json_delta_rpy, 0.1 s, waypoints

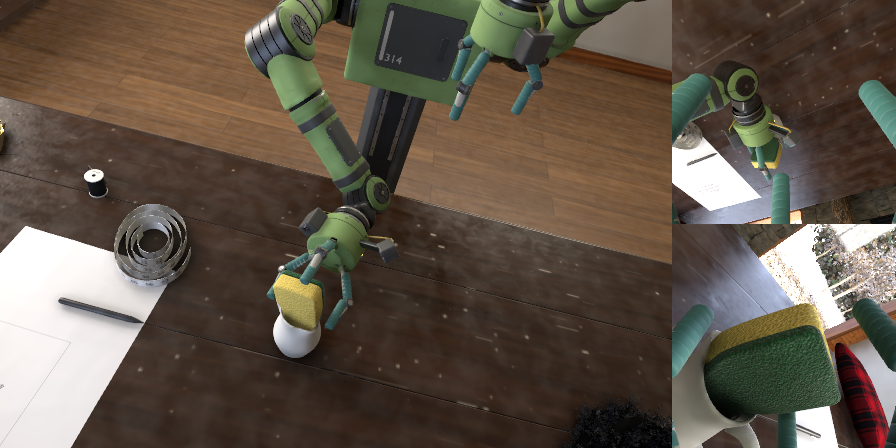R 696 -90 140, 96 -26 -7, 7 -2 100, 98. L 454 77 364, 0 0 -100, 0 100 0, 102. Camera 1067 -61 730, -67 -1 -74, -19 97 16

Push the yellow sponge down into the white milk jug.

{"right": {"position": {"x": -23.5, "y": 0.6, "z": 14.9}, "rotation": {"roll": 2.1, "pitch": 8.2, "yaw": -0.3}}, "left": {"position": {"x": 0.0, "y": 0.1, "z": 0.0}}}
